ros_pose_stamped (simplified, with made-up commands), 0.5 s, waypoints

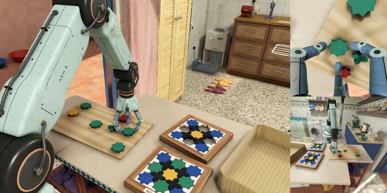R 494 33 47, 0 0 -100, 2 100 0, 59, tips 0 -38 147, 33 19 146, -33 18 147. Base. Camera -229 -378 641, 80 37 -48, 42 -91 0
pose: {position: {x: 0.4941, y: 0.0327, z: 0.0473}, orientation: {x: -0.008, y: -1.000, z: 0.000, w: 0.000}}
gripper: {position: 0.0593}
thumb: {thumb_x: 0.0000, thumb_y: -0.0379, thumb_z: 0.1468}
index: {index_x: 0.0326, index_y: 0.0185, index_z: 0.1465}
middle: {middle_x: -0.0328, middle_y: 0.0183, middle_z: 0.1467}
base: {forward: 0.0000, left: 0.0000, turn_left: 0.000}

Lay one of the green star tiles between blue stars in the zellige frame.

pose: {position: {x: 0.4922, y: 0.0339, z: 0.0278}, orientation: {x: -0.015, y: -1.000, z: -0.001, w: 0.000}}
gripper: {position: 0.0597}
index: {index_x: 0.0331, index_y: 0.0184, index_z: 0.1465}
middle: {middle_x: -0.0331, middle_y: 0.0182, middle_z: 0.1467}
base: {forward: -0.0002, left: -0.0001, turn_left: 0.000}
